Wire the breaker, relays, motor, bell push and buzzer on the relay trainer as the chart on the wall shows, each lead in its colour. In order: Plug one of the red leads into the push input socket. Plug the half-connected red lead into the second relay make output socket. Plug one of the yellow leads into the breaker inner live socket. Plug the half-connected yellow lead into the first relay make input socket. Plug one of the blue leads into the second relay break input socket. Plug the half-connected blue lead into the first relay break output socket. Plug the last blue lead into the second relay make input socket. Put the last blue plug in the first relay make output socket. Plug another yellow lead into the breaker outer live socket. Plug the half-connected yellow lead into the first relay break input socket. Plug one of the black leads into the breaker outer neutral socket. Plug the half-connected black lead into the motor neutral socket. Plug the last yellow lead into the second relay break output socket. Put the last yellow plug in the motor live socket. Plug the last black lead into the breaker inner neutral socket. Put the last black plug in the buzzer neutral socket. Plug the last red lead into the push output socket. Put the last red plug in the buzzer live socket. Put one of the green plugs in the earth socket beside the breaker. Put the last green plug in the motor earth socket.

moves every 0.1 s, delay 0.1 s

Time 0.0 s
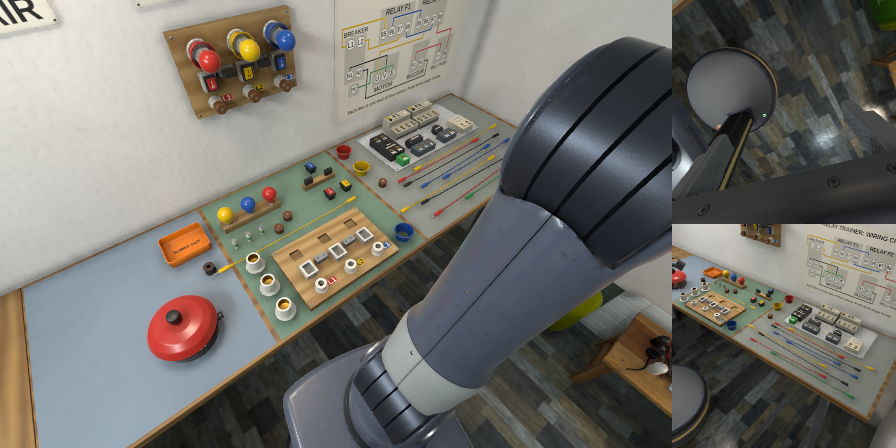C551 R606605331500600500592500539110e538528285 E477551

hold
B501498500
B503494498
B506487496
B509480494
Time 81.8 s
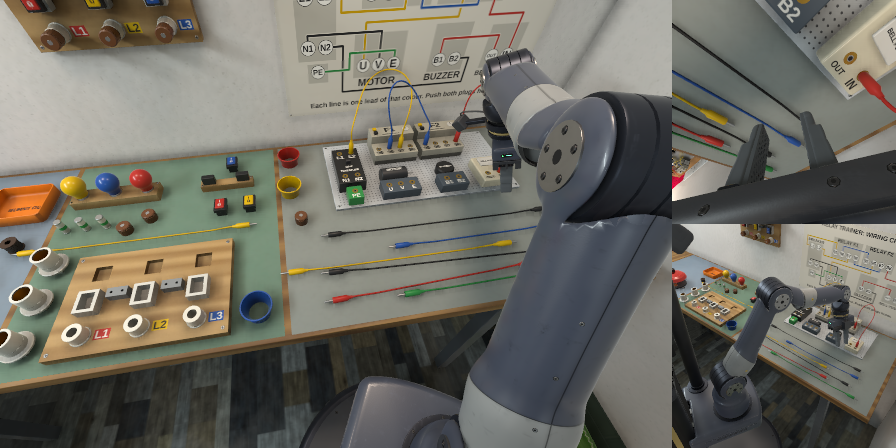C552 R592618368539591489528500596034e554540296 E520552

R530502480497482482500
R530503480498482482500
R530505481500483482500
R526507483501484484500
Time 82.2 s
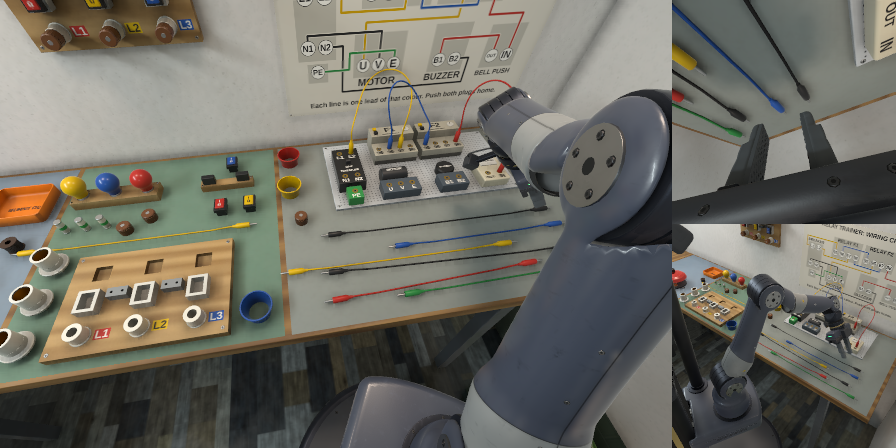C552 R604619361561579497504500600034e553535288 E520552

R520508486501487488500
R514508490501491491500
R508506494501495495500
R503504497
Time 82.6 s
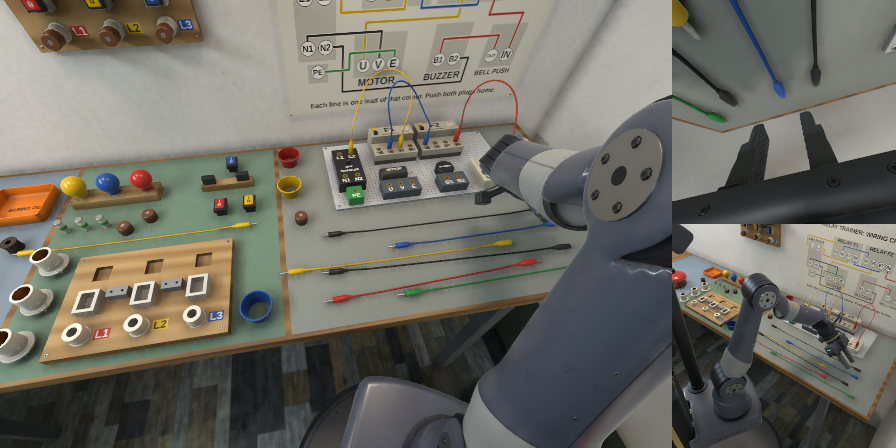C552 R613623355575565513483500599034e553533282 E520552

hold
hold
hold
R503502500500500500482
R506506501
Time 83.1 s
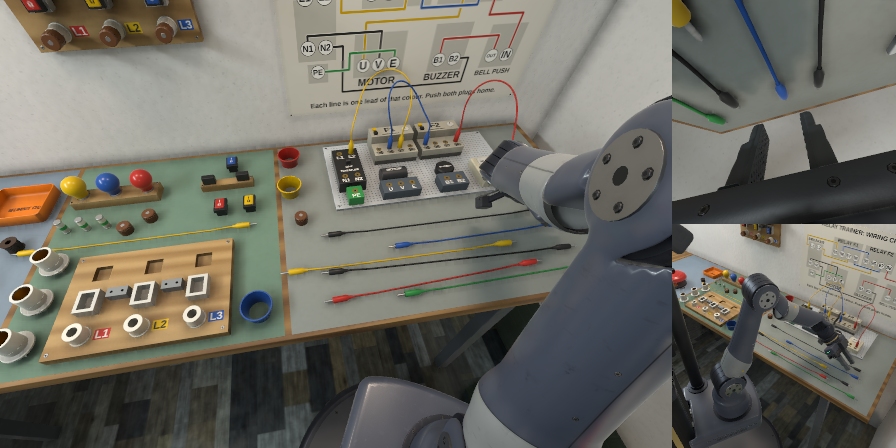C552 R613623355575565513483500599034e553533282 E520552

R510511502
R512514503500501500500
R512516503
R512516502
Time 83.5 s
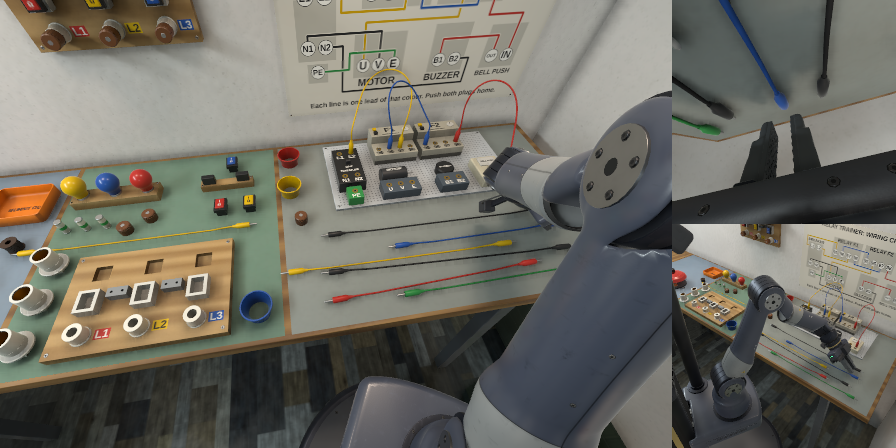C552 R618629356575565513484500599016e556535286 E520552

R509514501
R505511501
R503508500
R502505499
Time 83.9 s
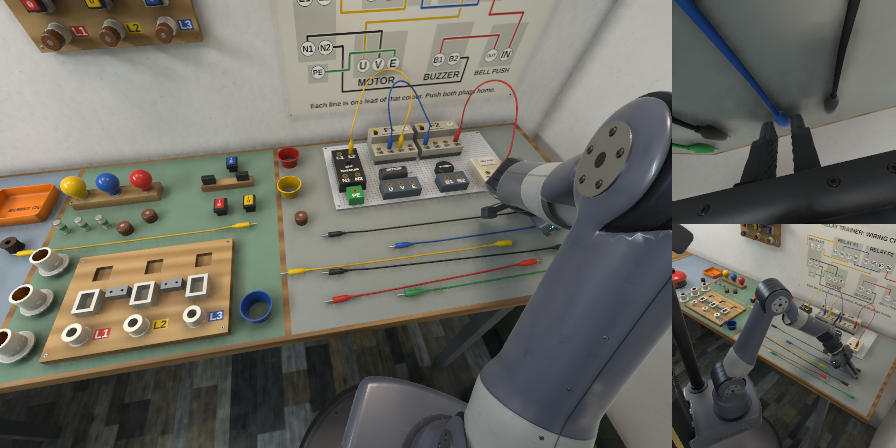C552 R621634357575565512484500599016e558538291 E520552

hold
R500501499
R500502499500500500484
hold
hold
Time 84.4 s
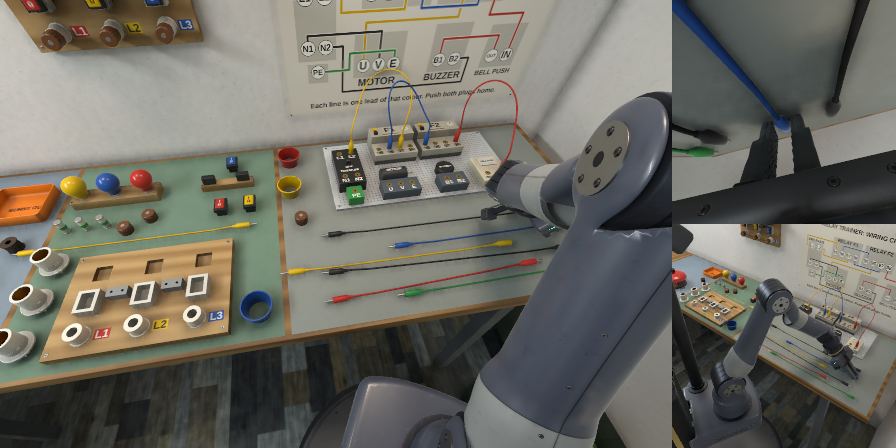C552 R622635357576564512484500599014e559538292 E520552

hold
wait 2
R499498501
R499493501
R497486501500502502500
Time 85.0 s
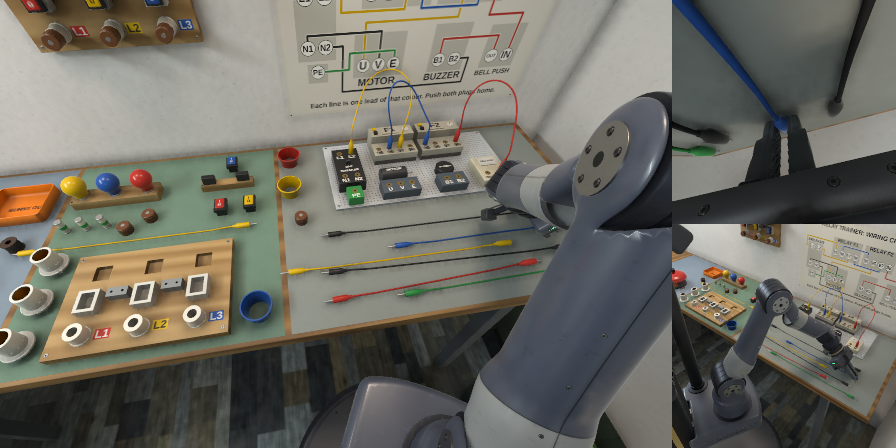C552 R621635357576564512484500599010e559538292 E520552

R494481502500504504500
R491479506499508506500
R488481509499512510500
R485485511500515514500
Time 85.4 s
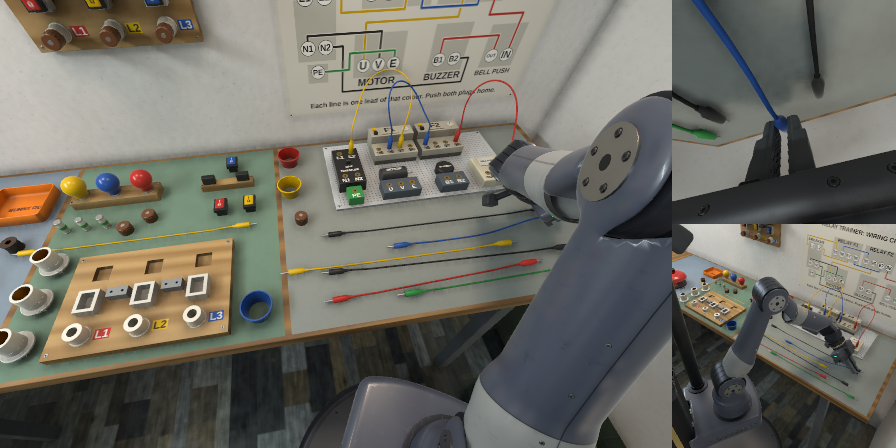C552 R619628358573568507490500600010e557536289 E520552

R482489511501517516500
R481492510501518517500
R481494508502518517500
R481495507504519516500
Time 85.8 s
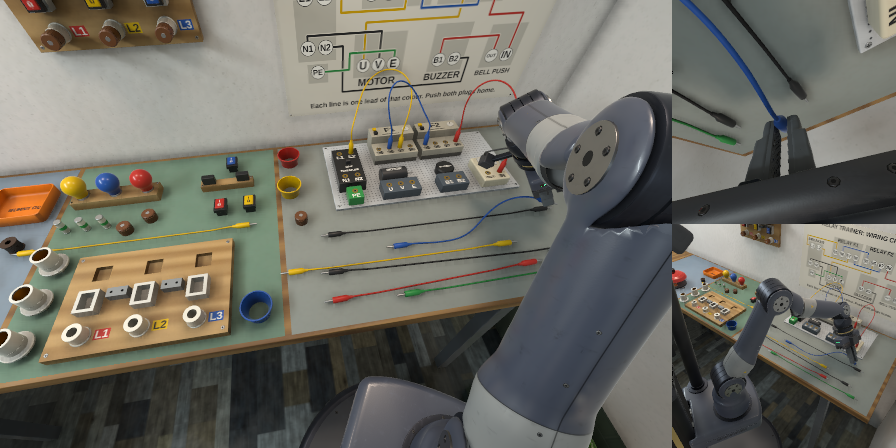C552 R611623363555583491515500599010e558539294 E520552

R480495506506519516500
R481495505507519516500
R481495505507519515500
R481496506508518515500
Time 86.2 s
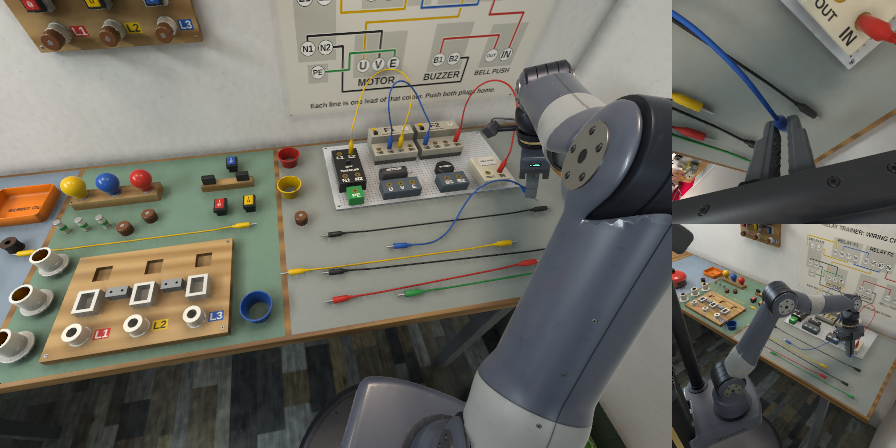C552 R602621366529595486543500590010e561541297 E520552

R480496507510518514500
R481495508511519513500
R481495510511518512500
R481495513512518512500
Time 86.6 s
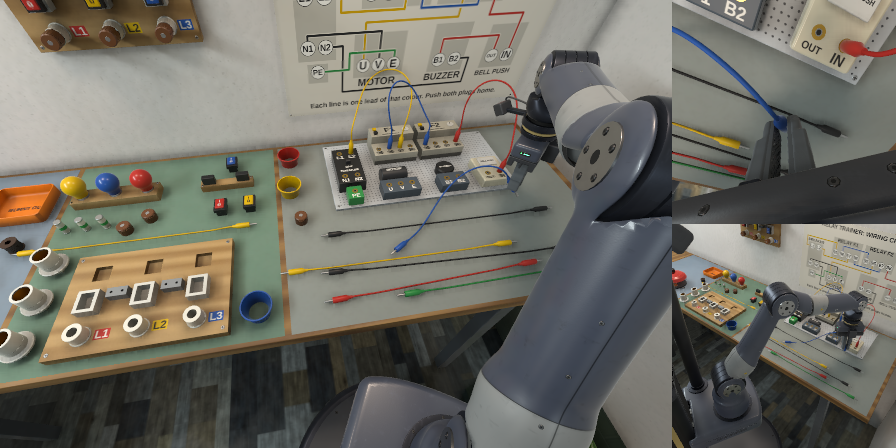C552 R595619369508599493564500577010e562541295 E520552

R481494516514519511500
R481494520514519510500
R482495524515518509500
R482495529515518508500
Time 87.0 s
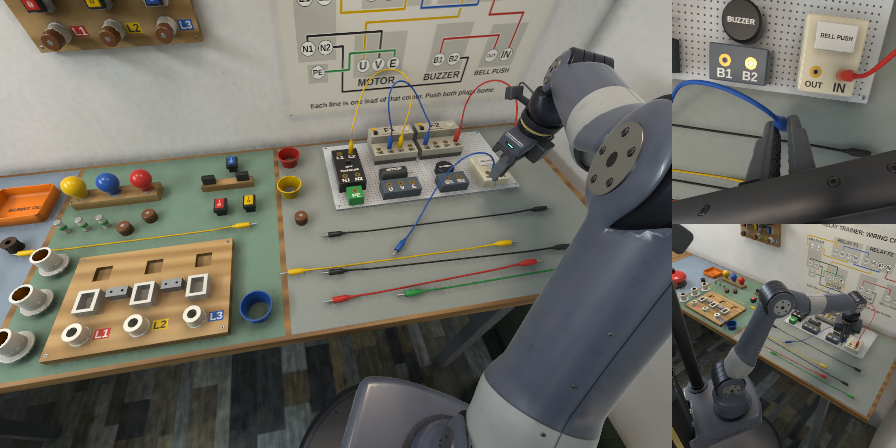C552 R585617377491598515585500552010e561538291 E520552

R483495534516518507500
R483495540516518505500
R484494544516518504500
R485495548516518503500
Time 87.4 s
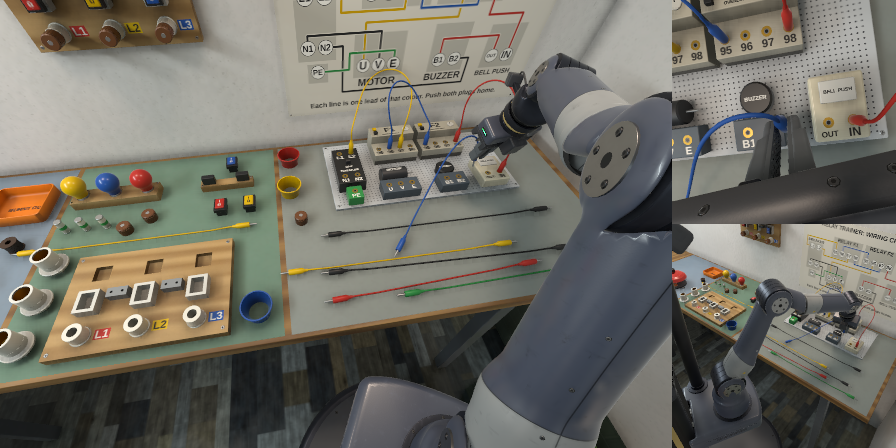C552 R578615392489591541596500527010e559538291 E520552

R488497548515516502500
R490501541512512500500
R493505531509509500500
R496508518506505500500
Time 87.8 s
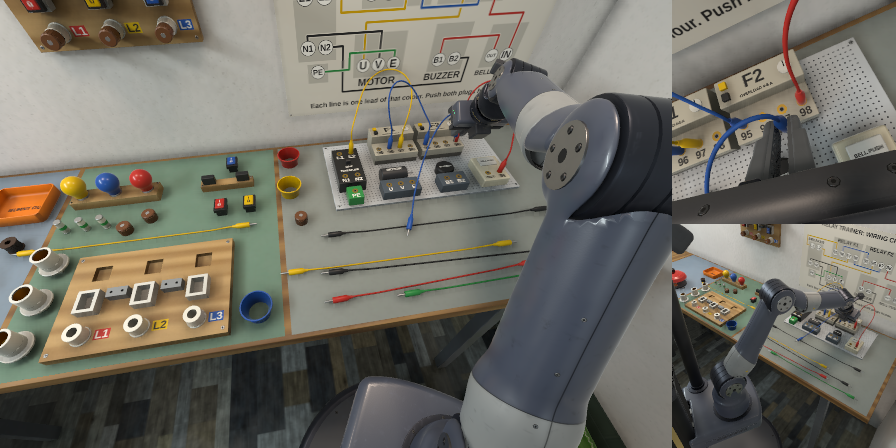C552 R572615412498580560600500503010e556542298 E520552

R499509508503502499500
R500507502
R500505500
hold
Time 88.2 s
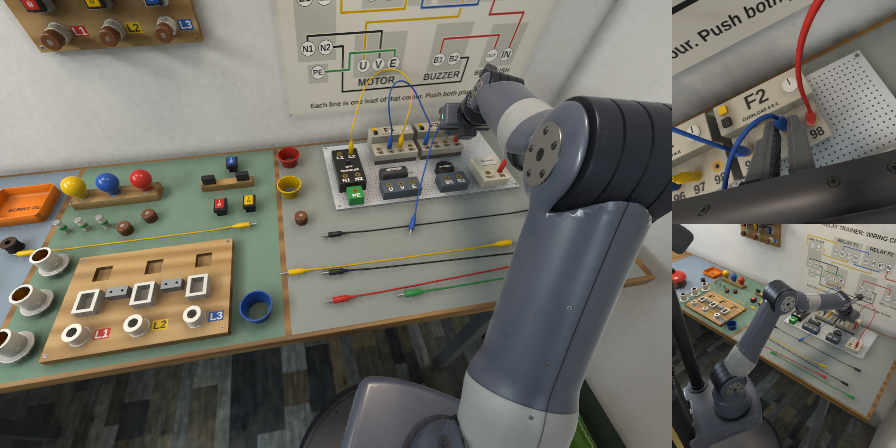C552 R571618418502576564600500498010e555544302 E520552

hold
hold
hold
R501501498
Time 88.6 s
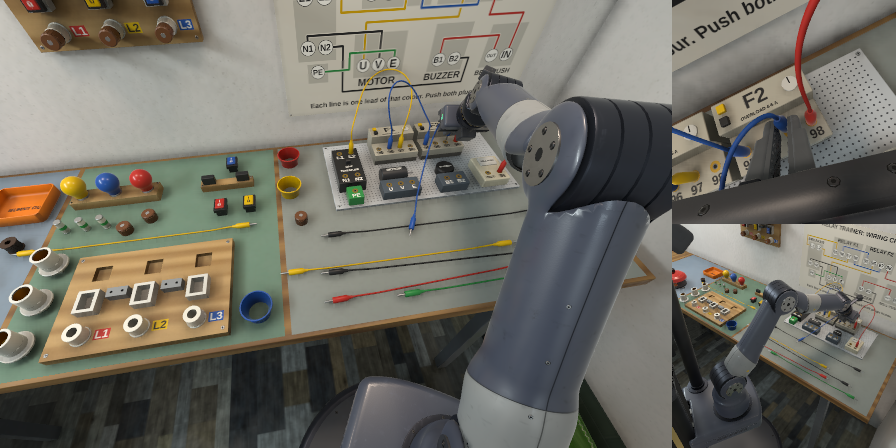C552 R571619418502577564600500498010e555544302 E520552

R500504498
R500504498
R500503499
R501503499
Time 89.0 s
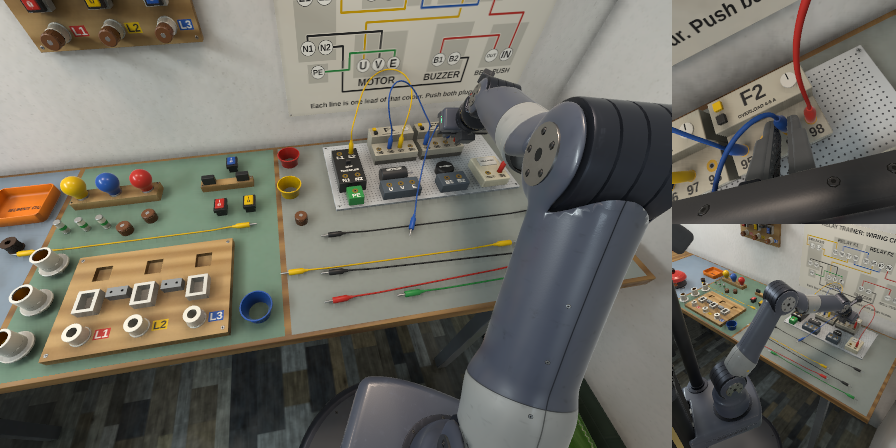C552 R571621418502577564600499498010e555544302 E520552

R500503499
R501502498
hold
hold
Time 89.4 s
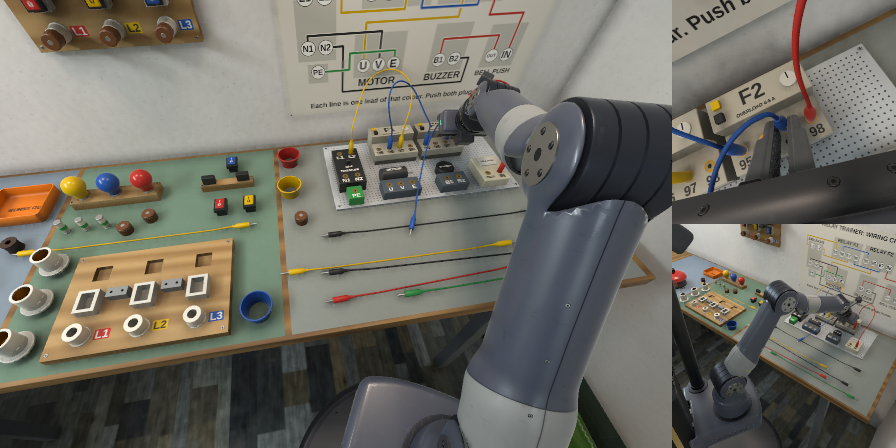C552 R571622418502576565600500498010e555545303 E520552

R501506499
R501511499
R501515499
R501517499
